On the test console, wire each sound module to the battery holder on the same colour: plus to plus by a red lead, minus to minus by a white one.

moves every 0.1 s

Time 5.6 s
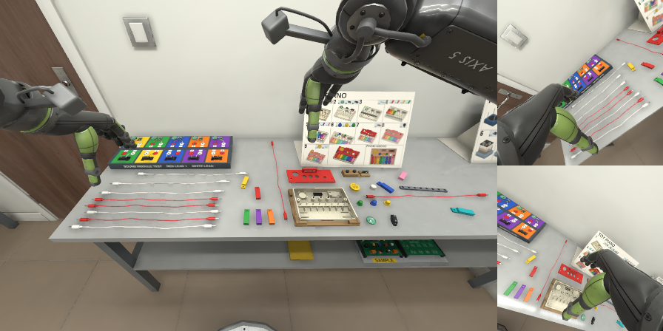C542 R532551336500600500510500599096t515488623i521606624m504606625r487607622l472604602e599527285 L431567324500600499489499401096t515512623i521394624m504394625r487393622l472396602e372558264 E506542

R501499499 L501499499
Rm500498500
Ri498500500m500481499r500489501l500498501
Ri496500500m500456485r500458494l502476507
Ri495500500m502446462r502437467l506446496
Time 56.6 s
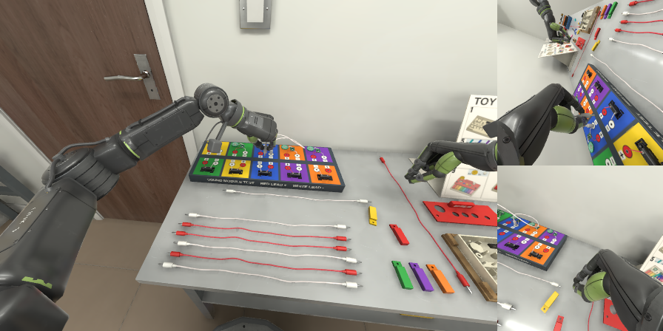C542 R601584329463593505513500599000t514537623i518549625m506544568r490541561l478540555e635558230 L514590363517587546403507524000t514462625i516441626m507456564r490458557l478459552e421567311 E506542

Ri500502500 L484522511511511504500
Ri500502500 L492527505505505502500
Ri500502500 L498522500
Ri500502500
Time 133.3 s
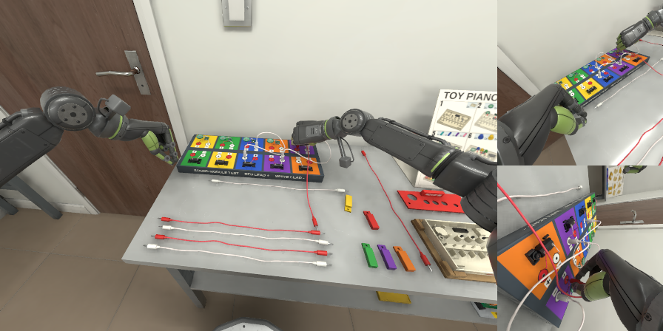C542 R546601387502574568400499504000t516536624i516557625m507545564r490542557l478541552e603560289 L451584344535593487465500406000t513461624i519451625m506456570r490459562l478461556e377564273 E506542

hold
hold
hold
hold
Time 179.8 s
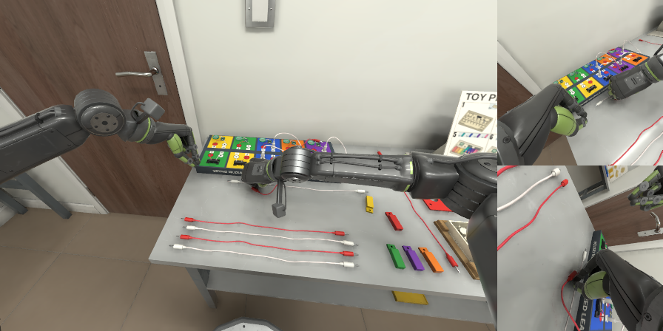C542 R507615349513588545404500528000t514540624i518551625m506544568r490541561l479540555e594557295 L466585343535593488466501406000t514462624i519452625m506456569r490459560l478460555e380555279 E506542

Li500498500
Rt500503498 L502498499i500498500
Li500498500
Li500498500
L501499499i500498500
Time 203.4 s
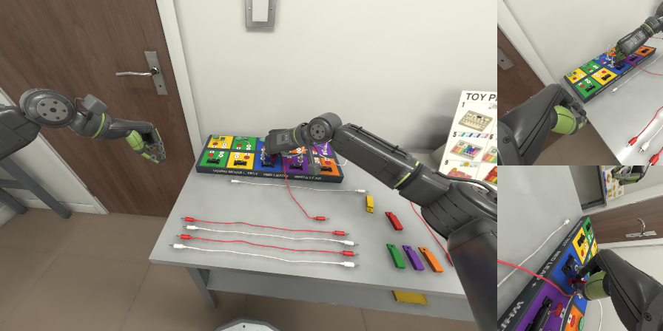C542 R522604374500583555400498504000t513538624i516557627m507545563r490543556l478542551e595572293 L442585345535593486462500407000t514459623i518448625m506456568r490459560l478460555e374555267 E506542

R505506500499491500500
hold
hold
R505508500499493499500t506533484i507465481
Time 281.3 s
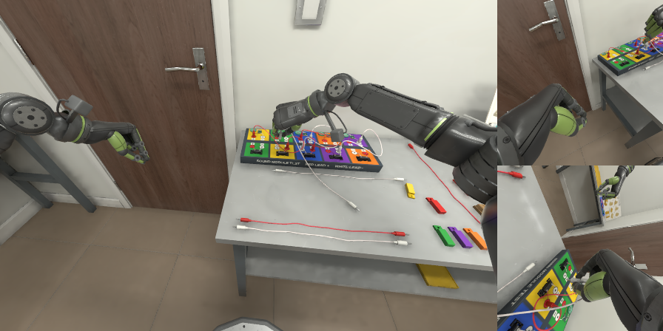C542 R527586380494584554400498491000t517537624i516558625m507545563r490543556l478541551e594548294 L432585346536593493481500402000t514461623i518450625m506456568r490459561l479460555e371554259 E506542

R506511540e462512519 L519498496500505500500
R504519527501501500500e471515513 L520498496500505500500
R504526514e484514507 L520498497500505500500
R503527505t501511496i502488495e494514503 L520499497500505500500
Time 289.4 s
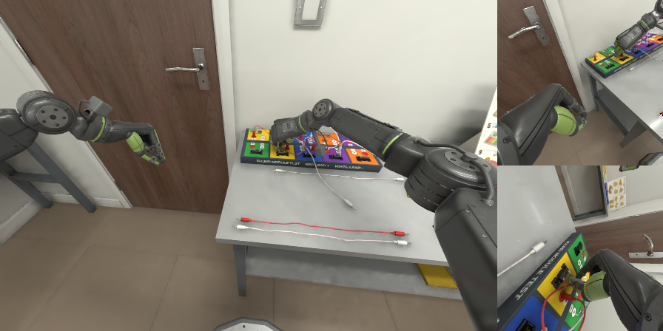C542 R528604391497583556400499496000t516538623i516558625m507545563r490543556l478541551e584559300 L442585344536593490472500404000t514461623i519451625m506456568r490459561l479460555e373553265 E506542

Li500498500
Li500498500
Li500498500
Rt506528487i506471486 Li500498500
R503508500499494499500t505529485i506470484 Li500498500
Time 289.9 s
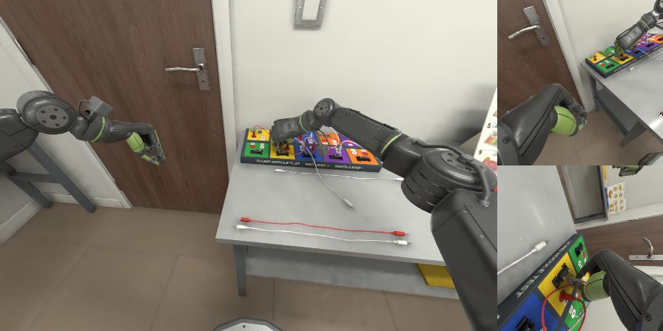C542 R528604391495583556400499494000t516538623i516557625m507545563r490543556l478541551e583560300 L442585344536593490472500404000t514461623i519451625m506456568r490459561l479460555e373553265 E506542

R505510500499487499500t506530485 Li500498500
R506513500499483500500 Li500498500
R506514500499483500500
R505513500499489499500
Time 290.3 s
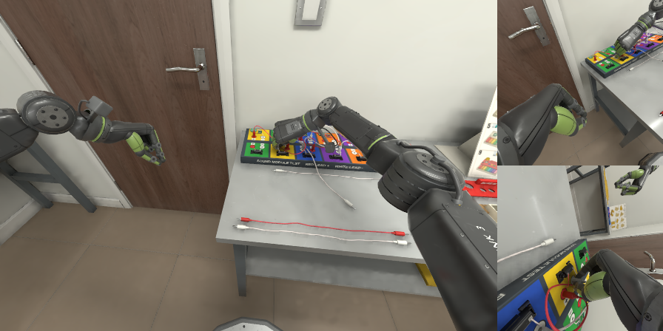C542 R528606392483583554404498473000t515539623i516558625m507545563r490543556l478541551e573562303 L442585344536593490472500404000t514461623i519451625m506456568r490459561l479460555e373553265 E506542

Rt504530485i507468483
R504510499499499499500 Li500498500
hold
hold
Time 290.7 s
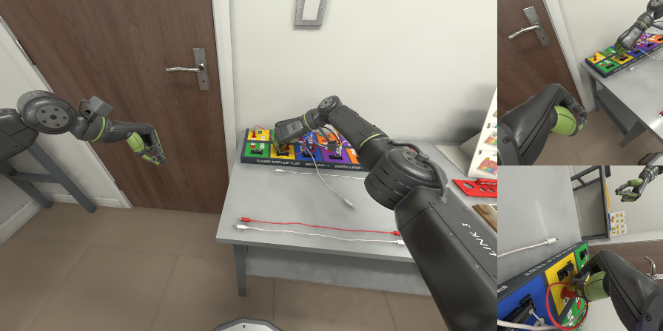C542 R528606392481583553405498469000t514539623i516558625m507545563r490543556l478541551e569562304 L442585344536593490472500404000t514461623i519451625m506456568r490459561l479460555e373553265 E506542

R503507500t505529486
R502504500t504522490i505475488m499500502r500499501l500500501
R501501499t503505498i502491497m500497504r500500504l500499503
R501496497t502492501i500505500m500499509r500499506l501498507
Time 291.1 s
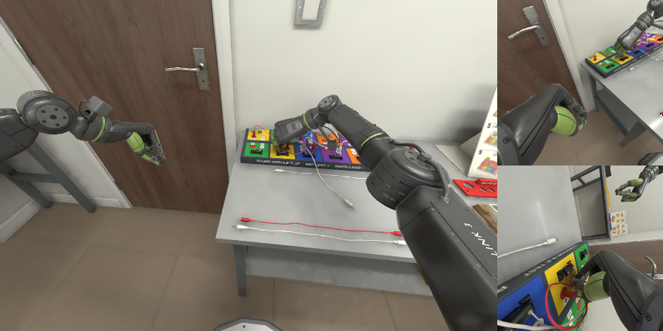C542 R528605391482583553405499469000t514538623i516559625m507543566r490542559l478540553e569562303 L442585344536593489472500404000t514461623i519451625m506456568r490459561l479460555e373553265 E506542

R503485492t501490501i499507500m500500505r500499504l501499504
R506472485t501490501i499507500m500500503r500499503e536486492 Li500498500
R507461480t500494501i499504500m499500502r500500502l500500502
R506461481t500498500i500501500
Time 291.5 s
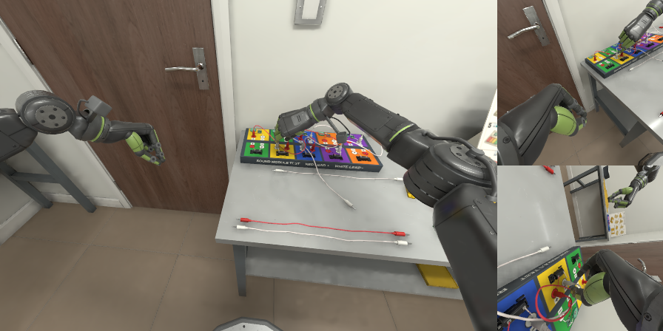C542 R530594385482583553405499469012t515528624i515566625m506543572r490541563l479540558e582556300 L442584344536593490472500404000t514461623i519451625m506456568r490459561l479460555e373553264 E506542

R503474488t500501500i500499500m500500502r500500502
Rm500500502l500500501
R500499499m500500502
Rr500499501
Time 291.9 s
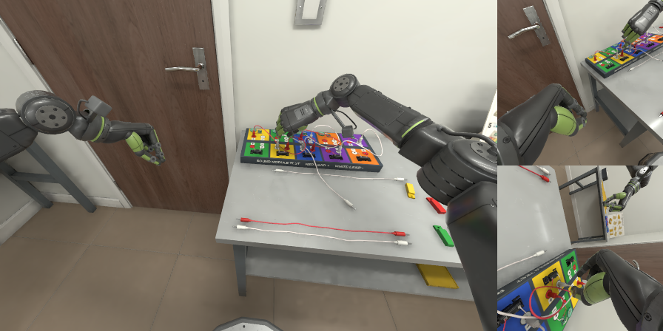C542 R531590383482583552405499469010t515529624i515565625m506543574r490541565l478539559e586554298 L442585344536593489472500404000t514461623i519451625m506456568r490459561l479460555e373553264 E506542

R502498498500502501500t500505500i500496500r500499501l501500501 L505499498500501500500i500498500
R509496494498511506500 L522501497499504499500t500500499i499495501m500500501r500501501l500500501
R517494490495522511500t500504500i500496500e539500481 L541504496498507498500t500508500i498487502m500500504r500500502l500500502e510496522
R523493488494527514500t499504500i500496500e544497475 L552505496498508498500t500513500i498481501m500500506r499499503e513494528
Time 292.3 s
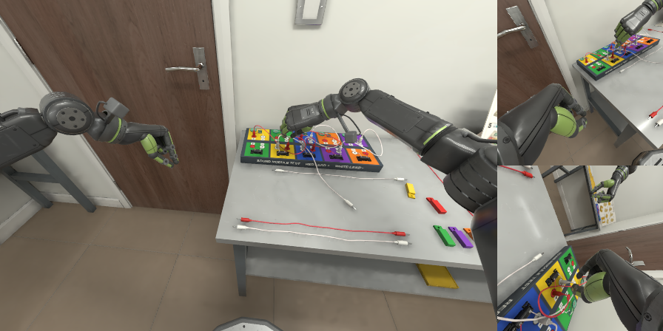C542 R535588381485584552401488491003t515534624i516561625m506543574r490540566l479539560e595554294 L454586343537592485465499406000t514466623i518445627m506457571r490459562l478460556e375552269 E506542

R522492487494528515500t499504500i500496500 L552505496498508498500i497481501r499500503l500500502
R521492487493528515500t500504500i501495500 L551506495497508498500t500506501i498492499r500500502
R520491487493527514500t500504500i500495500 L550506495497508497500t501501501i499499499l500500502
R520492487493527514500t500504500i500495500e524479475 L550505496498509497500t501499500r500501501
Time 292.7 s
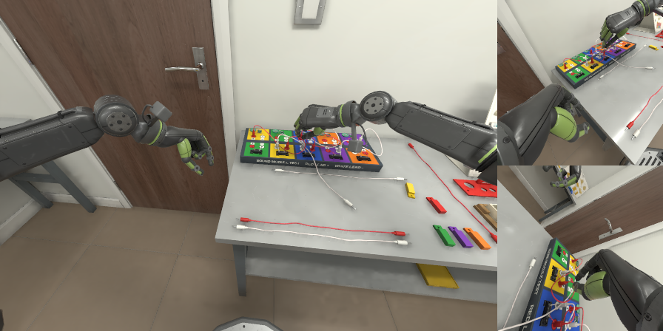C542 R544585375488586549410469532000t515539624i516555626m506543574r490540566l479539560e610550283 L475589341538590477454496411014t514474624i516433626m507456574r490459565l478460559e382551283 E506542

R520492488494527514500t500504500i501495500e519472476 L550505496498509497500t501498500r500501501l501500501
R518492490495524512500t500501500i500498500e512471480 L543505496498507498500i499500500r500501501l501501501
R515493491495521510500t501505498i501494498m500500498r500500499l500500498e505470485 L536504497499505498500
R513494491495519509500t501506498i501493498m500500497r500500497e501469487 L532503497499505498500t500499500
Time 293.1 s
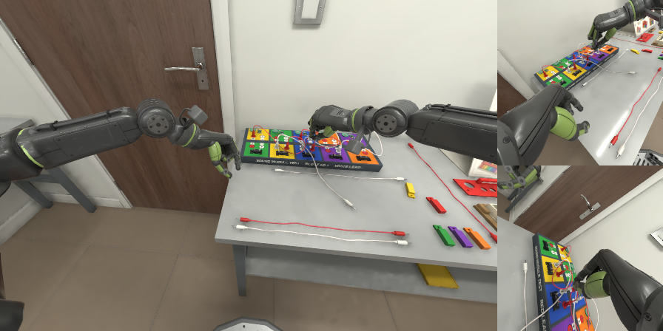C542 R551583371489588546433460562000t515539625i517550625m506543573r490540565l479539559e615538274 L493591339538588470445496417013t515472624i515433626m507456574r490460566l479461560e392551294 E506542

R512495491495517509500m500500497l500500497e502478488 L531503497499505498500
R511496491496516509500t500506499i500498499e507496489 L530503497499505498500
R511497492496516508500t501508499i501496499m500500499e512513490 L529503498499505499500
R513498489495519509500t501507499i501496499m500500499r499501499e514522490 L533503497498505499500
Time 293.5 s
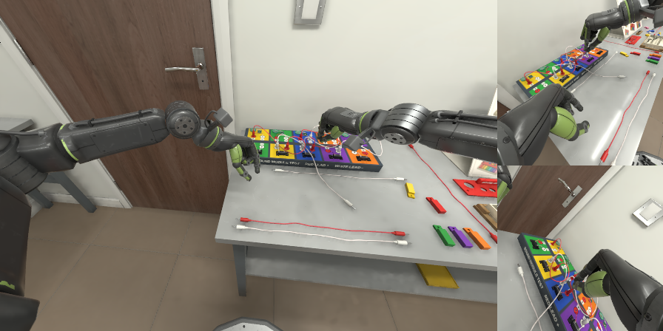C542 R556582368489590542454457578000t515540625i517551625m506543571r490540563l479539557e618535269 L506593338537586465438495422012t515472624i515433626m507456574r490460566l479461560e402552302 E506542

R516499484494523511500t500504499i500501500m500500501r499500500l500500501 L541504496498507498500t500499501
R517502478494527513500t500505498i500497499r500500501 L548506496498508497500e538506521
R517505474494528514500 L551506496498508497500t500499500e542507520
R515509470494528514500t500504498i500498499 L551506496498508497500e545508518
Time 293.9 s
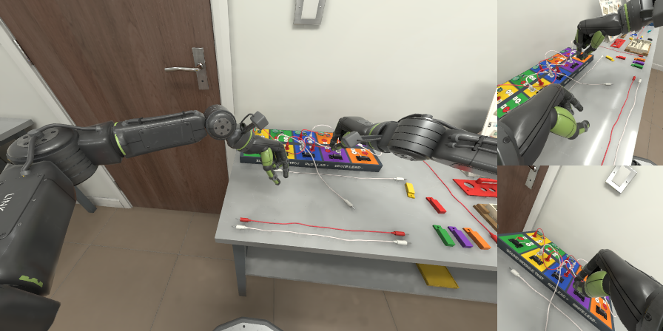C542 R564584358487591539496460592000t514540625i517551625m506543572r490540563l479539557e624543262 L527596336535583457429494430011t515471624i515433626m507456574r490460566l479461560e417555310 E506542

R514512467493528514500i501498499 L550505496498508497500e546510515
R513515465493528514500t501504499i501499500 L550505496498508497500
R513516464493528514500t500503499i500501500m500500501r500500501l500500501 L550506496498508497500
R513516464492528514500t500504499 L550505496498508497500
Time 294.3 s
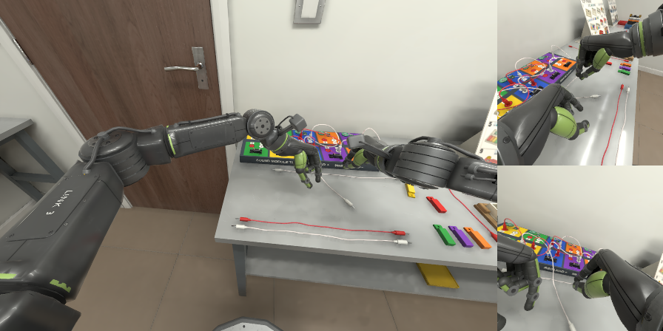C542 R570590343483591536541473587000t515539625i517551625m506543572r490540564l478539558e628547256 L549598334533580450421495440011t515471624i515433626m507456574r490460566l479461560e438559316 E506542

R513516464492528514500t500506498i500497499m500501500l501500500 L550506496498508497500e555513500
R512518464492528514500t500504499i500501500 L549508496498508497500e558511496
R512520464492527513500i500501500m500500501 L547511497499508497500e557512490
R511527468493523511500l500500501 L537518498499506498500
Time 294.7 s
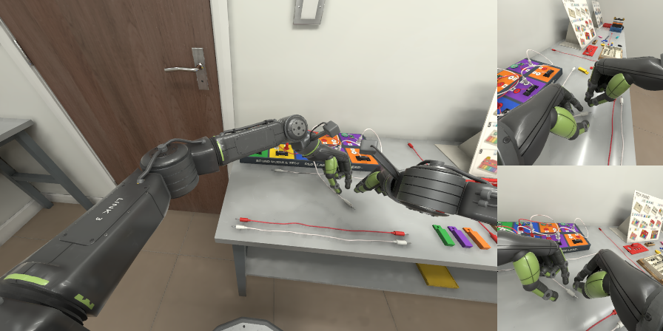C542 R575598329478591535576493565000t514539625i517551625m506544573r490540564l479539558e629550252 L569603332529577443413496450011t515471624i515433626m507456574r490460566l479461560e463565314 E506542

R507536478495516508500t500503499r500500501 L521526498
R502534488496509504500i500501500 L507527500500500499500
R499518495e499502503 L500515501
R499504498
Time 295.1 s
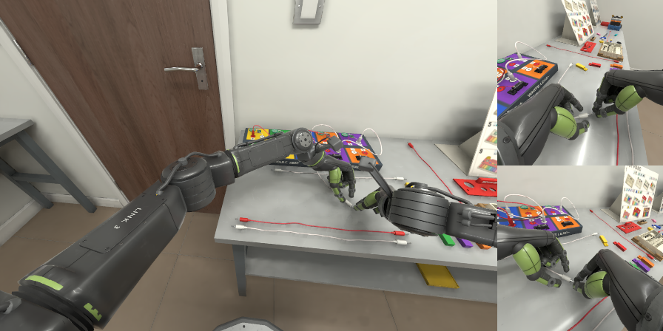C542 R577609324477591534583500556000t514539625i517550625m506543573r490540565l479539559e630554252 L573611331529576442413496451011t515471624i515433626m507456574r490460566l479461560e471571310 E506542

hold
hold
hold
hold
R497499500 L497499499
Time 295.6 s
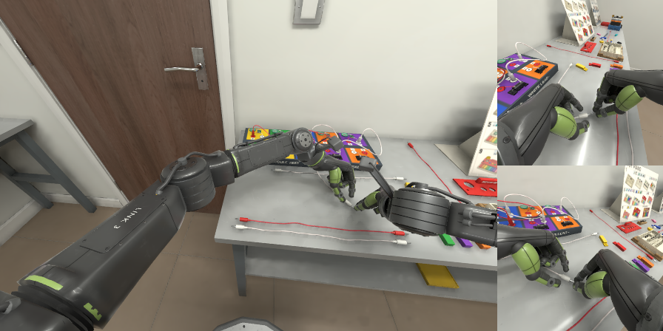C542 R577609324477591533583500556000t514539625i517550625m506543573r490540565l479539559e630553252 L573611332529577443413496451011t515471624i515433626m507456574r490460566l479461560e471571311 E506542

R497499500
hold
hold
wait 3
R500504505i500502500 L503503502
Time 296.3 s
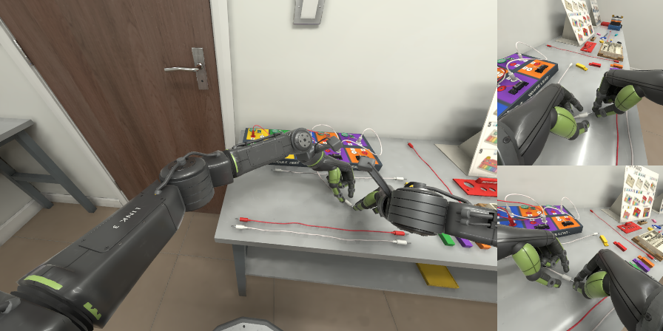C542 R576609324477591533583500556000t514539625i517550625m506543573r490540565l479539559e629553253 L572611331529577443413496451011t515471624i515433626m507456574r490460566l479461560e470571311 E506542

R501509509 L507507504
R500510507 L507509503
R500508503 L503508501
R499507500 L499507500
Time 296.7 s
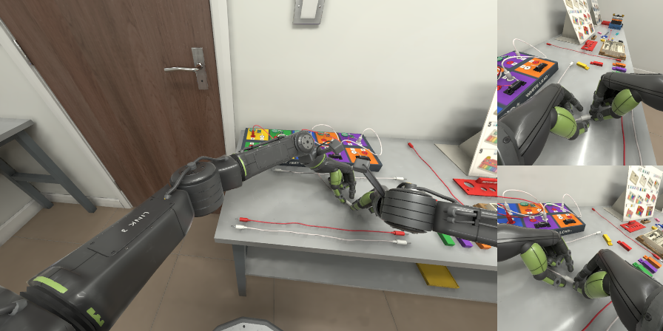C542 R577613327477591533583500556000t514539625i517550625m506543573r490540565l479539559e628555255 L575615333529576442413496451011t515471624i515433626m507456574r490460566l479461560e475573308 E506542

R499506499 L499505499
Rt501506498i501497499m500500499r500500499l500500499 L499503499
R499503499t501502499i500502500
Rt500503499i499501500 Li500501499
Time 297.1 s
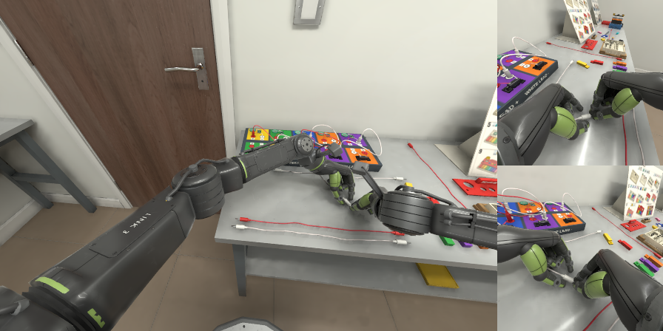C542 R577615328477591534583500556000t514540624i518550625m506544572r490540565l479539558e629555255 L575617333529577443413496451011t515471624i515434626m507456574r490460566l479461560e476574308 E506542

Ri499500500m500500501 Li500502499
Rt501507499i500495499m500500499r500500499
Rt501506499i500497499m500500498r500500498l500500499 Li500502500
R500502500500500500500t501506499i501495498m500500497l500500498 L499500500t500496500i500504500
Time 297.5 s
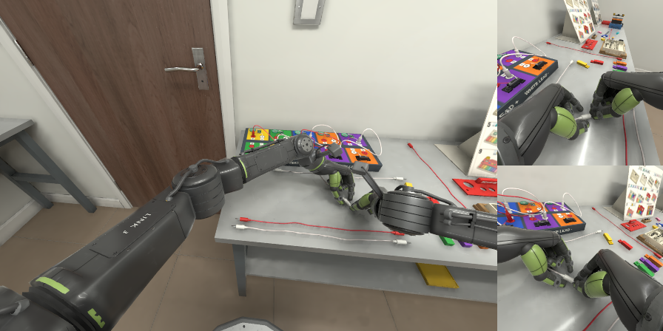C542 R577614328477591534583500556000t515542624i517551625m506544571r490540563l479539558e629555255 L575617333529577443413496451010t515471624i515435625m507456574r490460566l479461560e476574308 E506542

R500503500t501506499r500501498 L498499501
Rm500500498l501501498 L498499502t500496500i500505500
Rr500501498 Lt500496500i501505500
Li501504500
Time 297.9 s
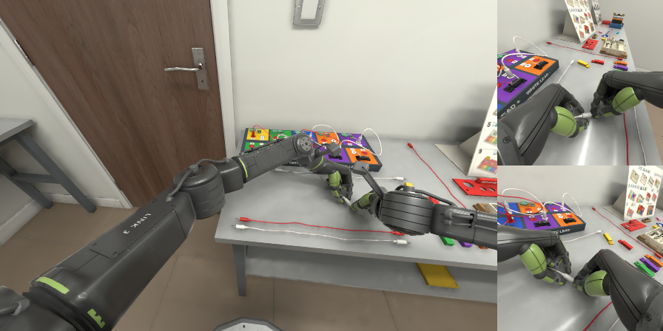C542 R577614328477591534583500556000t515542625i517552626m506544569r490541561l479540555e629555255 L575617334529577443413496451003t515466624i516441625m507456574r490460566l479461560e476574308 E506542

Lt500496500i501505500
Lt500498499i500503499
Lt500492497i501509497m500500498r500500498l500499498
L499499499t501487496i502514495m500500497r500500497l501500497
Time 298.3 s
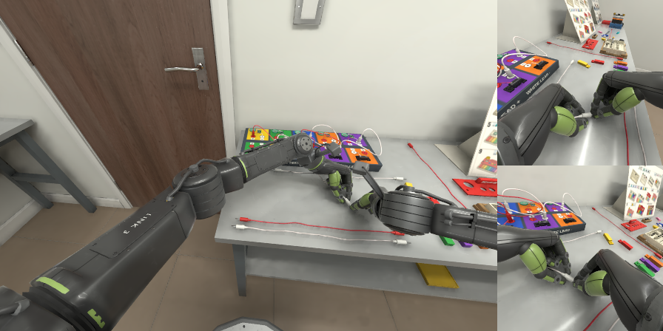C542 R577614328477591534583500556000t515543625i517551625m506544569r491542561l479540555e629555255 L575617334529577443413496451000t515465624i516443625m507456573r490460565l479461559e476574308 E506542

Lt501486496i502514495m500500497r500500497l501500497
Ri500495499 Lm500500497r500500497l501500497
Lm500500497r500500497
R501498497t501508497i501492497 Lt502485495i503515494m500500497r500500497l500500498
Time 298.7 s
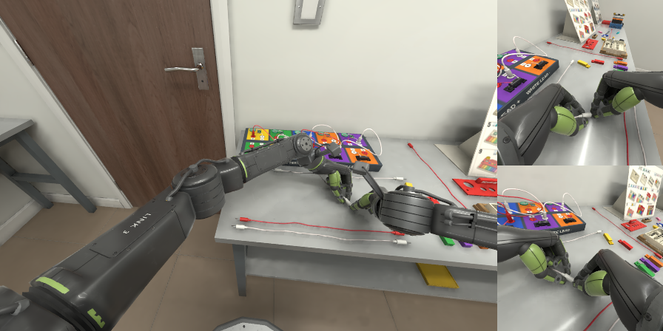C542 R577614328477591534583500556000t515543625i517552626m506544569r491542561l479540555e629555255 L575617334529577443413496451000t515464624i516443625m507456569r490460561l479461555e476574308 E506542

R505486491500499500500i502490497 L499497499t502484495i503516494m500500497r500500497l500500498
R511473489500495500500i502492497r499500500 L499490499m500500497l500500498
R518466492499487499500t501510497i501491497 L499476498m500500497r500499497l500499498
R524467497499479499500t501511496i501490496m500500499 L497464498502501500500e493479506
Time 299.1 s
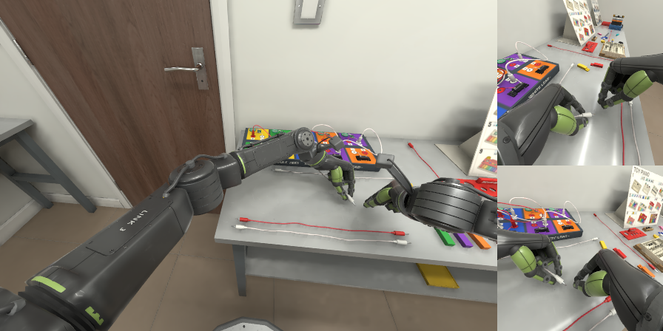C542 R583604324473592529575500567000t514542625i517552626m506544569r490541561l479540555e632554243 L575610333529577443413496451000t515463624i517443626m507456566r490460558l479460553e475572309 E506542

R528469502499473499500t502512496i502488496m500500498r500500499l500500499 L492458500504502500500t501484494m500500497l500499499e488474508
R529471505499471499500i502489496 L481461504509505501500e481471510
R529472507500471499500t503514495i502487495m500501498r500501498l500500499 L464470508517509502500m500499498r499499499l500499499e465472512
R528472506500471499500t502511496i501489496m500501498r500501498l500501498 L450479511524513502500e453478512
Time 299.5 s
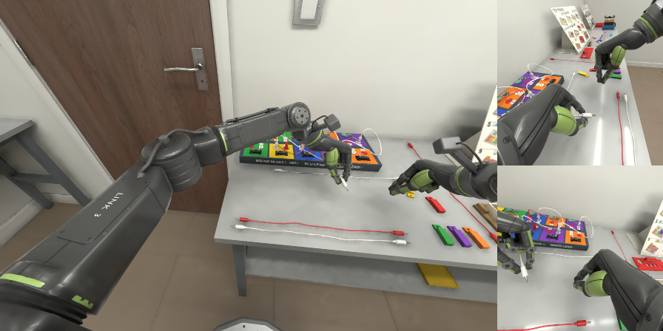C542 R595592326465592516542500591000t514542625i517551626m506544566r490542559l478541554e634555227 L563597337522587456409503460000t515463624i517443626m507455563r490459557l478459552e465560314 E506542

R528472505499471499500t501504499i500496499m500501498r500501498 L444483512527515502500e449485509
R523476504500475499500t501504498i500497499m500500501r500500501l501500500e500497500 L444484512528515503500r500498499e450487504
R512486502501486500500t501504498m500499503r500499502l501499502 L445485512528515503500e451486500
R502495500500495500500m500499504r500499503l501499503 L445487511528515503500
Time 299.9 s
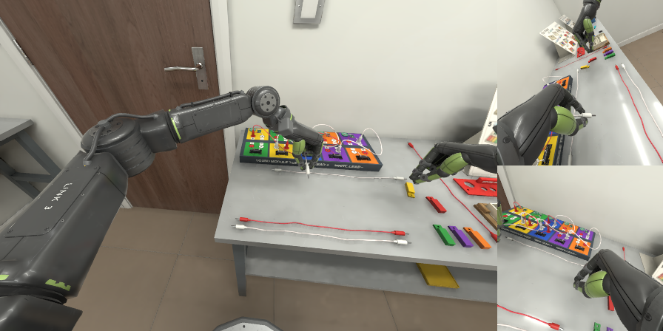C542 R603584328462592506515500599000t514541624i517552626m506544567r490541560l479540554e634553227 L540591344513599492402512484000t514463624i517443626m507455563r490457556l478459551e442553316 E506542

Rt501505498i501495498l500499502 L444486511528515503500
Rm500500501 L444485512528515503500
L444488512527515503500e452497487
Ri501496499m500500499r500500499 L444489512527514503500e452497483
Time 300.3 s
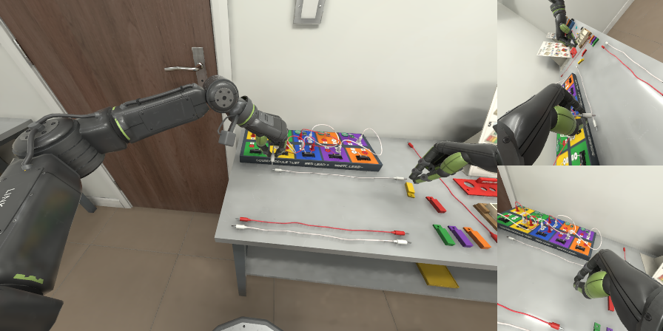C542 R603584328462592505514500599000t514541624i517552625m506544569r490541561l478540555e635554227 L516586352512595530401509511000t514463624i517443626m507455563r490457556l478459551e421552312 E506542

L443488512528514503500
Ri501496499l500500499 L452491510523512503500
L474494506512507502500
Rt501504498
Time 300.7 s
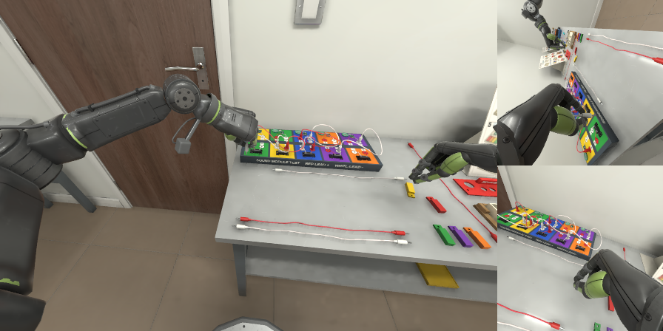C542 R604584328462593505514500599000t514541624i518552626m506544568r490541560l478540555e635554227 L501582357516584552404502526000t514463624i517443626m507455563r490457556l478459551e406552305 E506542

hold
L500499499500500500500
hold
hold
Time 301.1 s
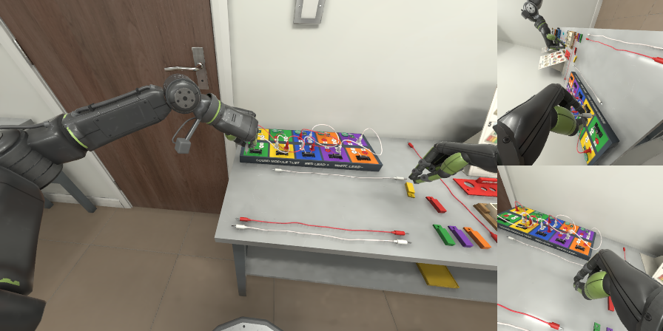C542 R603584328462593505514500599000t514541624i518552626m506544568r490541560l478540555e635554227 L501582357516584552404501527000t514463624i517443626m507455563r490457556l478459551e405552305 E506542

Ri500497499
hold
B506498500
B519494499
B534490499
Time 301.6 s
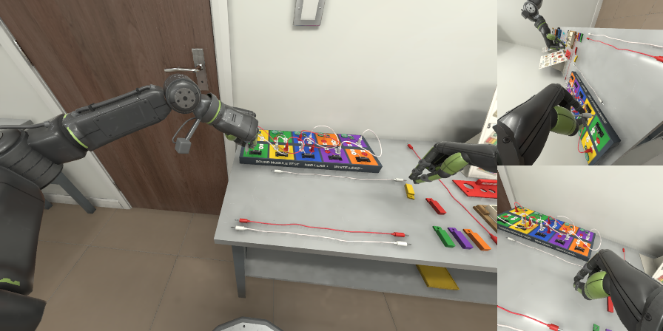C541 R604583328463593506514499599000t514541623i518552626m506544568r490541560l478540555e636554229 L501581357516584553404502526000t514463624i517443626m507455563r490457556l478459551e406553307 E506542

B545487498
B549486498
B547487498
Rt501504499 B537489499
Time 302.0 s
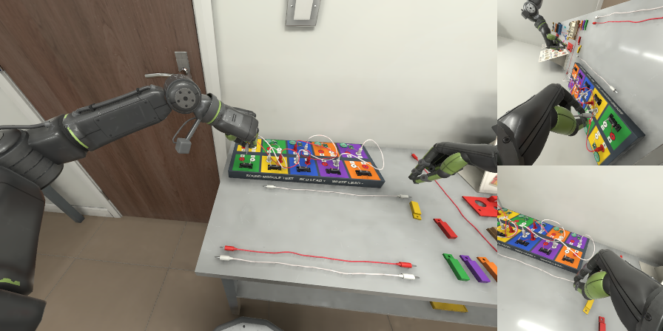C542 R603585327462592505514501599000t514541623i518552626m506544568r490541560l478540555e634553226 L501582356515584552404501526000t514463624i517443626m507455563r490457556l478459551e405552304 E506542

B522493499
hold
hold
hold
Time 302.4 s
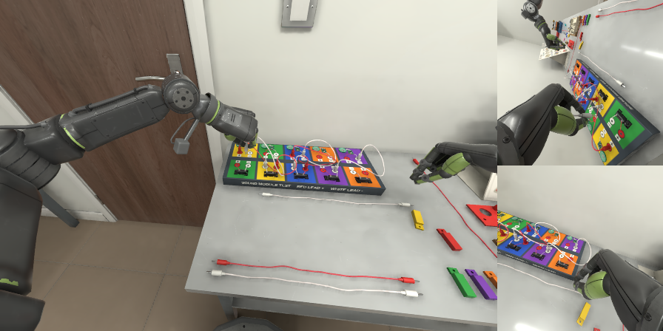C542 R603584327462593505514500599000t514541624i518552626m506544568r490541560l478540555e634554226 L501581356516584552404501526000t514463624i517443626m507455563r490457556l478459551e404552304 E506542

hold
hold
hold
hold
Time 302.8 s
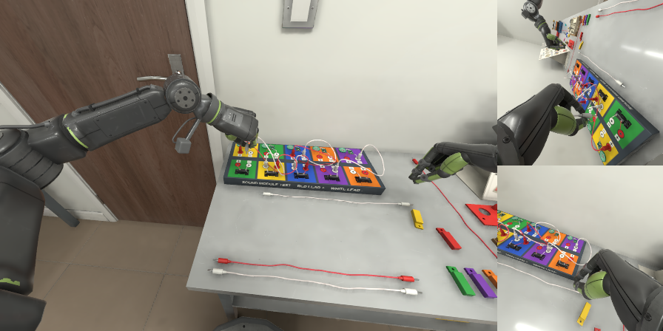C542 R603584328462593505514500599000t514541624i518552626m506544568r490541560l478540555e635554227 L501582357515584552404501526000t514463624i517443626m507455563r490457556l478459551e405552304 E506542

hold
hold
Ri500498499
R495499500500498500500 L500501508
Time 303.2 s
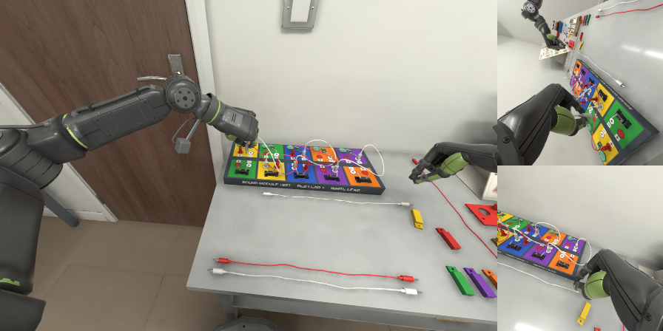C542 R604584328462593505514500599000t514541624i518552626m506544568r490541560l478540555e635554227 L501582357516584552404501526000t514463624i517443626m507455563r490457556l478459551e405552305 E506542

R485499501500494500500 L502505529
R477499503500490500500 L504508547500499499500
R474499504500489500500 L505512553
R473498504500489500500 L504515547501499500500e531507514
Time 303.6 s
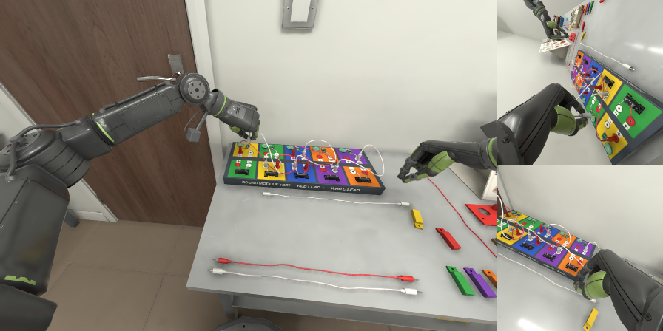C542 R596584329462592501502500600000t514541624i518552626m506544568r490541560l478540555e634552231 L503586373516584552403502526000t514463624i517443626m507455563r490457556l478459551e415556310 E506542

R473498503500489499500 L502521532501499500500
R473498503501489499500 L500524517
R473498503500489500500 L500527507
R477498502500490500500 L499522502
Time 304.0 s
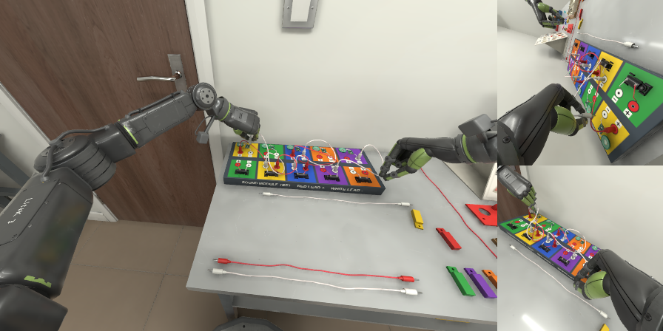C542 R584584330463593495486500599000t514541624i518552626m506544568r490541560l478540555e633551238 L504596383515584552403502525000t514463624i517443626m507455563r490457556l478459551e422561312 E506542

R487499501 L499512499
hold
hold
L499499499
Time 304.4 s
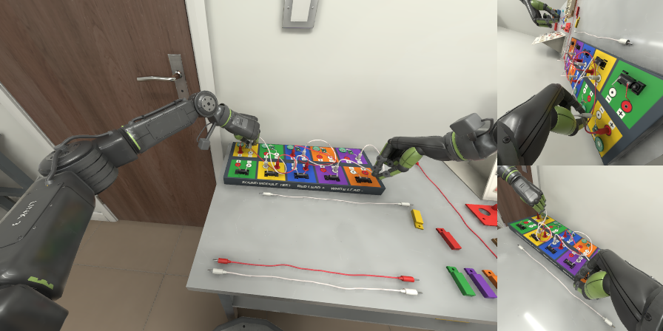C542 R581584330463593493481500598000t514541624i518552626m506544568r490541560l478540555e633550240 L504600383515584552403502525000t514463624i517443626m507455563r490457556l478459551e422563312 E506542

hold
hold
L499499500
hold
